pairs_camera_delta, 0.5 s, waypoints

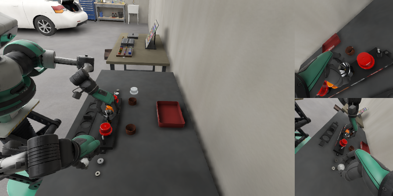R -202 204 478, -4 81 59, 13 -58 81, 15, tips 15 32 124, 23 64 126, 6 60 125, -10 43 55, -22 42 50. L -199 79 747, -5 81 58, -100 -3 -4, 44, tips 15 -18 124, 23 -76 125, 6 -77 125, -10 -42 56, -22 -42 51. Base. Camera 596, 5 -81 -58

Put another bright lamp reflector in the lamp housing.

R: position x=+0 y=+0 z=+0 grip=-15 thumb thumb_x=+2 thumb_y=+20 thumb_z=-7 index index_x=-2 index_y=-16 index_z=-5 middle middle_x=+0 middle_y=-2 middle_z=-1 ring ring_x=+0 ring_y=+1 ring_z=+1 little little_x=+0 little_y=+0 little_z=+0 | L: position x=-1 y=+18 z=+12 grip=-15 thumb thumb_x=+2 thumb_y=-28 thumb_z=-7 index index_x=-1 index_y=+15 index_z=-3 middle middle_x=+0 middle_y=+15 middle_z=-4 ring ring_x=+0 ring_y=-1 ring_z=-1 little little_x=+0 little_y=+0 little_z=+0 | base forward=+0 left=+0 turn_left=+0.0
